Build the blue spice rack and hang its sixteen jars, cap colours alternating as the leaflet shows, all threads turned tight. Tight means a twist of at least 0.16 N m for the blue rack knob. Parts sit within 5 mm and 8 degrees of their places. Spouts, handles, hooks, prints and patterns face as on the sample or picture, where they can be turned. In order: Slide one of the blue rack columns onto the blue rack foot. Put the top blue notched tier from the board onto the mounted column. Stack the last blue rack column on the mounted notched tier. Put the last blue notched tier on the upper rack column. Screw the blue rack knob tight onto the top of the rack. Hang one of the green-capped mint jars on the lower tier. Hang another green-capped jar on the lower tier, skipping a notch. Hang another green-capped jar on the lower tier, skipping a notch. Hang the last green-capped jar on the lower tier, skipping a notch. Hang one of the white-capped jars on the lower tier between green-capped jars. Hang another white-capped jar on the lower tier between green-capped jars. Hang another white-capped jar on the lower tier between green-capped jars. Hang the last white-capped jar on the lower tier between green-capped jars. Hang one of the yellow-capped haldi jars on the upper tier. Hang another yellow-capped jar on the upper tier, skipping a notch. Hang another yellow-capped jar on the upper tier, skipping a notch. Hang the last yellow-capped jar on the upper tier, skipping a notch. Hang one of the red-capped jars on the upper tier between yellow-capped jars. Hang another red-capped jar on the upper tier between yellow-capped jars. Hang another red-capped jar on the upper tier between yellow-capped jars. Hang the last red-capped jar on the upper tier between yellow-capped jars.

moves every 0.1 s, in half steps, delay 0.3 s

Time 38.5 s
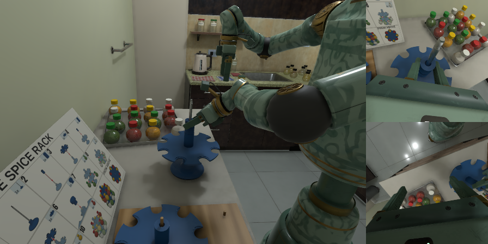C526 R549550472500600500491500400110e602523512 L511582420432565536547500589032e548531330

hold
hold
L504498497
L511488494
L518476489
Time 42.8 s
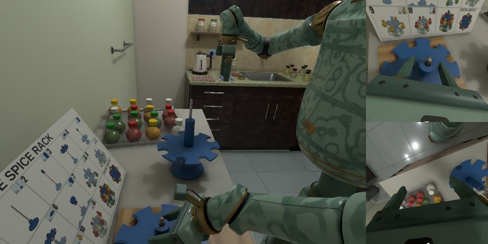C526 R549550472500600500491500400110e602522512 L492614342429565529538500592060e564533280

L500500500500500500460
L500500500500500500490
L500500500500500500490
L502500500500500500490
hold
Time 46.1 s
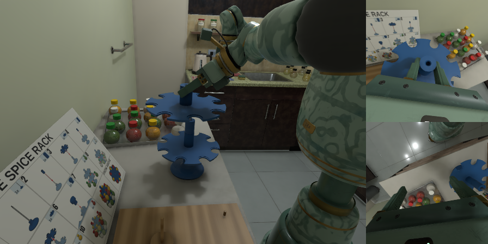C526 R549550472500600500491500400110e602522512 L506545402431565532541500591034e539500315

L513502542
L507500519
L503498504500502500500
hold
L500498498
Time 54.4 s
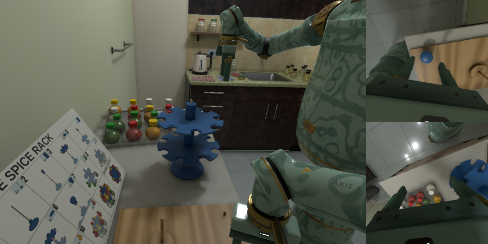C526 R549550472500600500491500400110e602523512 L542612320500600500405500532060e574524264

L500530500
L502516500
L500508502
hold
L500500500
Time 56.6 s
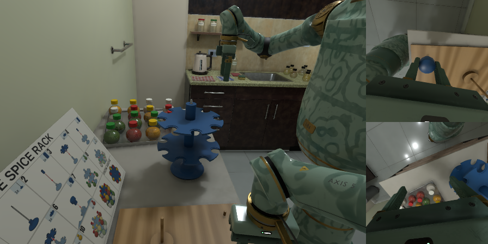C526 R549550472500600500491500400110e602522512 L541608322500600500400500504037e573522264

L491452532500462500500
L490456538500462500500
L489460540502462500500
L488462547502462500500
L486462551500462500500
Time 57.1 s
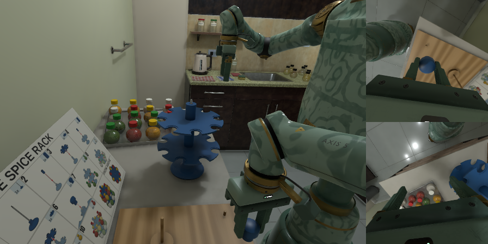C526 R549550472500600500491500400110e602522512 L539596328500600499404499472037e570519266

L485466553500462500500
L485468555500462500500
L485466555500462500500
L483466556502462500500
L483466556502462500500
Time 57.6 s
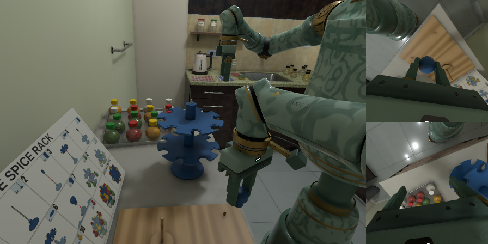C526 R549550472500600500491500400110e602522512 L535585343500600500422500438037e559516276

L485466555500462500500
L485466555500462500500
L485468555502462502500
L485466555502462502500
L485466555500462500500
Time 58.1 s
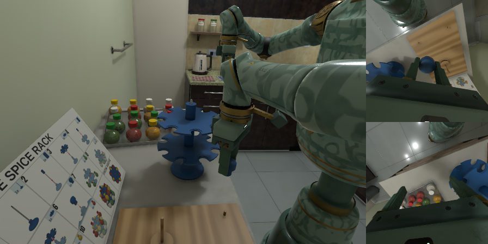C526 R549550472500600500491500400110e602522512 L531576358500600499448500414037e549511288

L485466555500462500500
L485468555500462500500
L485466555502462500500
L485466555502462502500
L485466555500464502500
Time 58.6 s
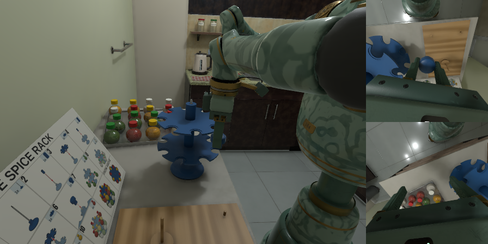C526 R549550472500600500491500400110e602522512 L526568373500600499482499402037e542504303

L485466555500464500500
L485466555502462500500
L485466555502462502500
L485466555500462502500
L485468555500462500500
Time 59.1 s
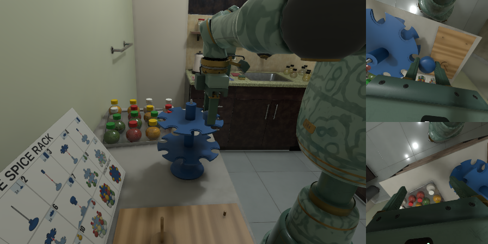C526 R549550472500600500491500400110e602522512 L522559388500600500517500401037e539495317

L485470555502462500500
L485474555502462502500
L485482555500464502500
L483488558500464500500
L484496560502462500500
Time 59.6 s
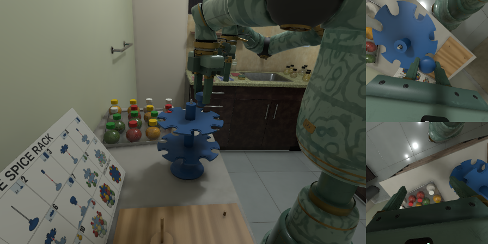C526 R549550472500600500491500400110e602522512 L518552401500600500547500412037e539489330

L483502556502464502500
L487504545500470502500
L491506532500480502500
L497504517500490500500
hold
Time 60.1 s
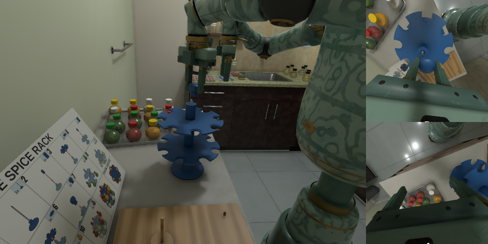C526 R549550472500600500491500400110e602522512 L513550417500600500576500435037e545488352

hold
hold
hold
hold
L500502498
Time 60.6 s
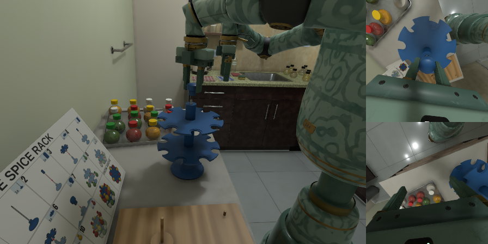C526 R549550472500600500491500400110e602522512 L513551419500600500578500438037e546489355

L500506498
L499508496
L499508496
L497510496
L498510498
L500510498
L502510500
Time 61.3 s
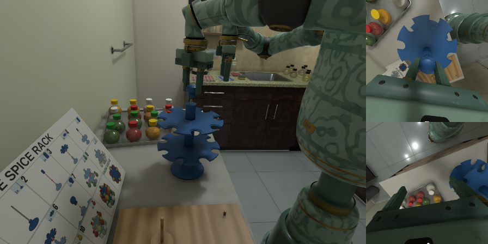C526 R549550472500600500491500400110e602523512 L513553419500600500578500438037e546491355

L502510500
L500510498
L500508498
hold
hold
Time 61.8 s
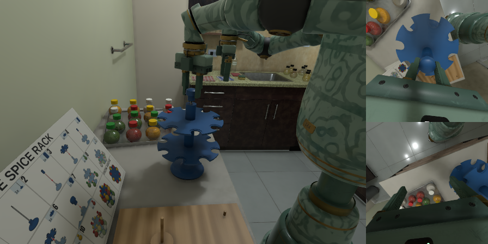C526 R549550472500600500491500400110e602522512 L512556419500600500578500438037e546492355

hold
L500502500498522500500
L500506500498566500500
L500510498500596500500
L500510498500606500500
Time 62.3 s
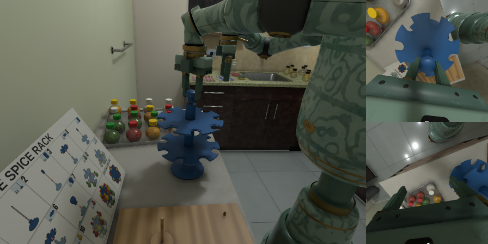C526 R549550472500600500491500400110e602522512 L512556419500600500577500437037e546493355

L500512498500608500500
L500512498500608500500
L500510498500592500500
L500510498500564498500
L499510496500544500500
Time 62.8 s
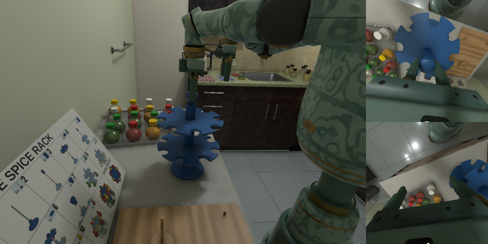C526 R549550472500600500491500400110e602523512 L513557419500600500489500401037e546498354

L499510496500538500500
L499510496498536498500
L499510496498534498500
L499510496500550500500
L499510496500580500500
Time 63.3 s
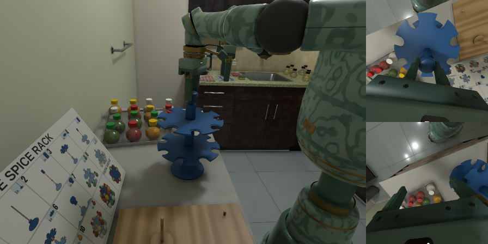C526 R549550472500600500491500400110e602523512 L513557419500600500446500416037e546500355

L499510496498600500500
L499510496498606498500
L499510496498592498500
L497510496498564500500
L497510494498544500500
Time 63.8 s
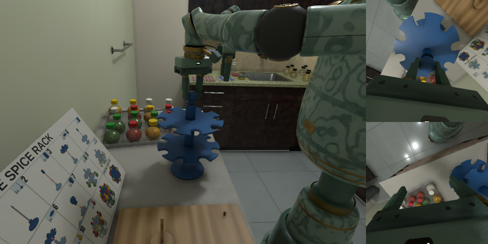C526 R549550472500600500491500400110e602523512 L513557419500600500404500473037e546503355

L497510494498536500500
L497510494498536500500
L497510496498536500500
L497510494498536500500
L497510494500536500500
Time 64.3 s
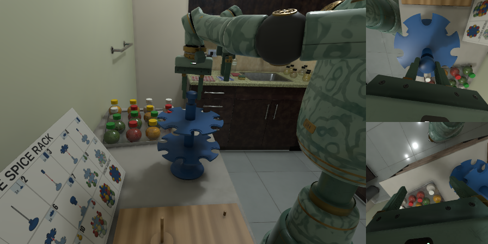C526 R549550472500600500491500400110e602522512 L513557419500600500402500519037e546505355

L497510494500534500500
L497510496498534500500
L497512496498536500500
L497510496498536500500
L497510494498550500500
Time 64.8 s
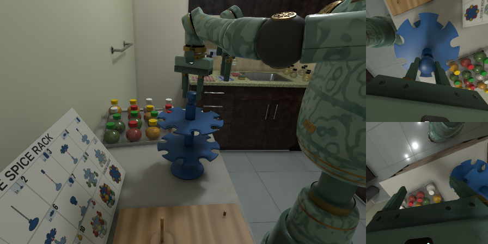C526 R549550472500600500491500400110e602523512 L513557419500600500412500547037e547506355

L497510494498578498500
L497512494498600498500
L497512496498608500500
L497510496498592498500
L495510497498564498500
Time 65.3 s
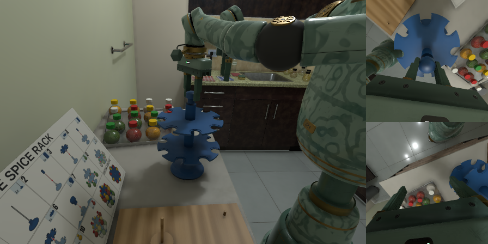C526 R549550472500600500491500400110e602522512 L513557419500600500457500590037e547508356

L497510496498544500500
L497512496498536500500
L497510496498534500500
L495510497498534500500
L495510497498552500500
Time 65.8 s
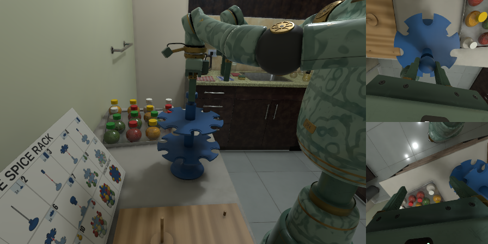C526 R549550472500600500491500400110e602522512 L513557419500600500512500599037e548510356

L497512496498580500500
L497512496498584500500
L495510497498562500500
L495510497498542500500
L497510496498536500500
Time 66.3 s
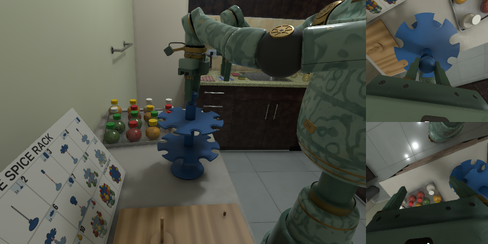C526 R549550472500600500491500400110e602522512 L513557419500600501566500575037e548511356

L498510498498536500500
L496510499498536500500
L498512498498550500500
L498510498498578500500
L498510498498576500500
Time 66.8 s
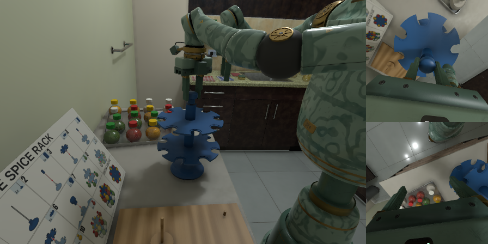C526 R549550472500600500491500400110e602522512 L513557419500600500588499547037e549512357

L498510498498542500500
hold
hold
L498506498
L498502498500498500513
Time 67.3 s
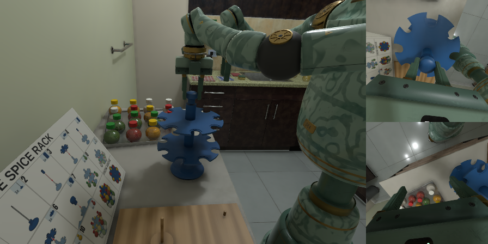C526 R549550472500600500491500400110e602522512 L513557419500600500600500502037e549513358

L498500498
hold
hold
L502498500500498502500
L502498500500484502500
L500498500500466500500
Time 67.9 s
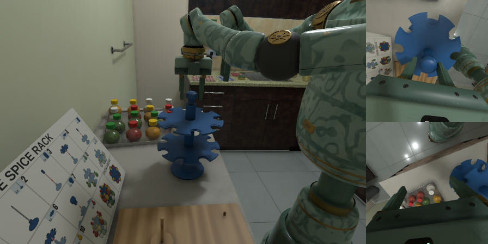C526 R549550472500600500491500400110e602522512 L512557419501600500600499503050e549513358

L500498500500434500500
L502498500500408500500
L502498498500396502500
L500498500500392502500
L500498500500392500500
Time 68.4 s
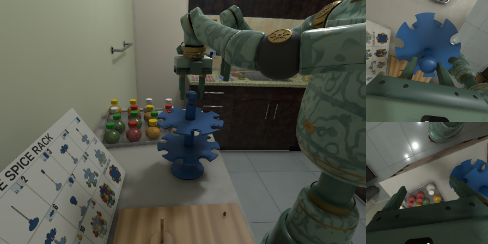C526 R549550472500600500491500400110e602522512 L512557419500600499592500538050e549512357

L502500500500392500500
L502500500500392500500
L502498500500392500500
L500498498500392502500
L500500500500392502500e495486493
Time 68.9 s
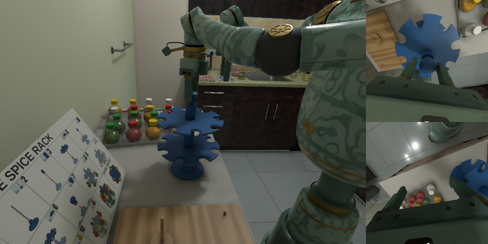C526 R549550472500600500491500400110e602522512 L512557419500600499519501598050e548510356

L500500500500392500500
L500498498500392500500
L502498500500392500500
L502498500500392500500
L502498500500392502500
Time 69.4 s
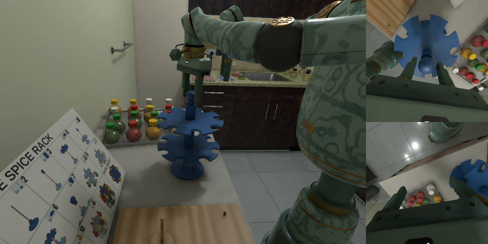C526 R549550472500600500491500400110e602523512 L512557419500600499428500569050e547507356

L502500500500392502500
L500500500500392500500
L500498498502392500500
L502498500502392500500
L502498500500392500500
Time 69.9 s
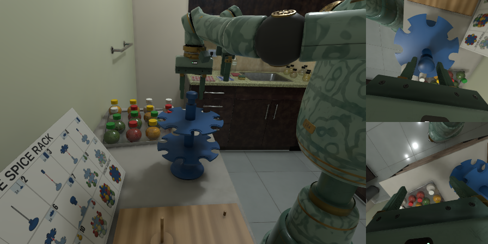C526 R549550472500600500491500400110e602522512 L512557419500600499403499477050e546504355

L500498500500392500500
L500500500500392502500e497478496
L502500500500392502500
L502498498500392500500
L500498500502394500500
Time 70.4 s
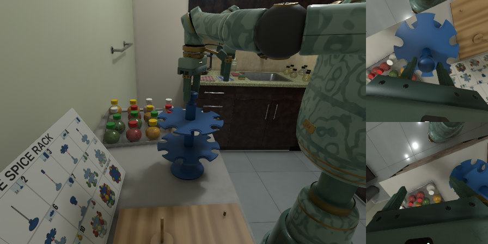C526 R549550472500600500491500400110e602523512 L512557419500600499467500406050e546500355

L500498500502394500500
L502498500500400500500
L502500498500412500500
L500500500500440502500
L500498500500470500460
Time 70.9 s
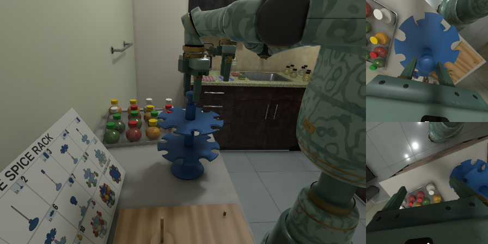C526 R549550472500600500491500400110e602523512 L512557419500600500553500415050e546497354

L502498500500488500460
L502500500500494500460
L500500500500498500490
L500500500500500500490
L500500500500500500490
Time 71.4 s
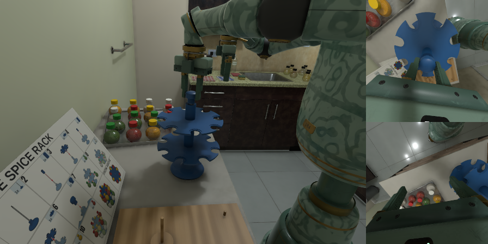C526 R549550472500600500491500400110e602523512 L512557419500600499586500449037e546495355

hold
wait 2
L500502500500526500500
L500506500500568500500
L500508500500600500500
L500510500500610498500
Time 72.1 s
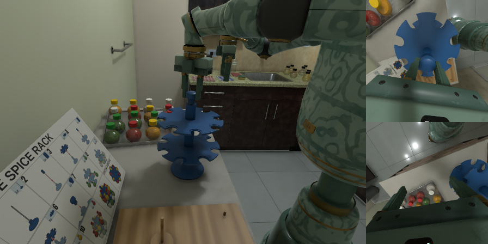C526 R549550472500600500491500400110e602523512 L512557419500600499583500444037e546495355

L500510500500596498500
L500510498500568500500
L500510498498546500500
L500510498498538498500
L502510498498538500500
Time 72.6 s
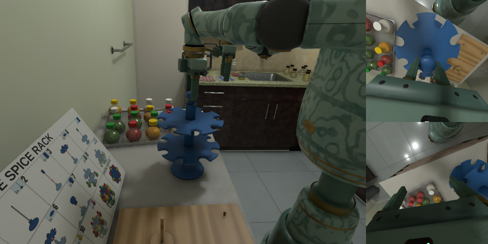C526 R549550472500600500491500400110e602523512 L512557419500600500516500401037e546499354

L502510498498538500500
L502510498498554498500
L501510496498582498500
L501510496498604498500
L499510496498612498500
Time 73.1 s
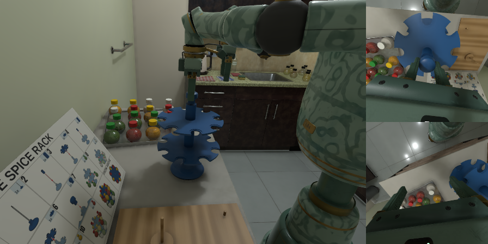C526 R549550472500600500491500400110e602523512 L512557419500600500477500403037e546501354

L499512496498596500500
L499510496498566500500
L499510494498546500500
L499510494498538500500
L499512494498538500500
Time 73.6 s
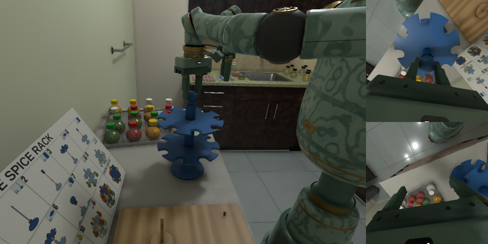C526 R549550472500600500491500400110e602523512 L513557419500600500412500452037e546504355

L499512494498538500500
L499510494498554500500
L499510494498582500500
L497510494498602500500
L497510494498610500500
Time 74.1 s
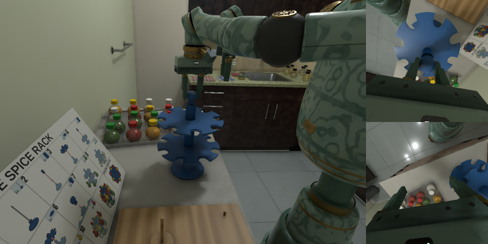C526 R549550472500600500491500400110e602523512 L513557419500600501401500489037e546506355

L497510494498612500500
L497512494498612500500
L497510494498596500500
L495510495498566500500
L495512495498546500500
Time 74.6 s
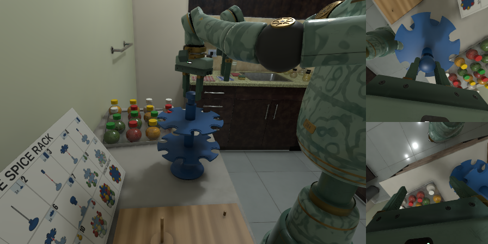C526 R549550472500600500491500400110e602523512 L513557419501600500436500576037e548509356

L495512495498538500500
L495510495498538502500
L495510495498538500500
L495512497498554500500
L497512496498582500500
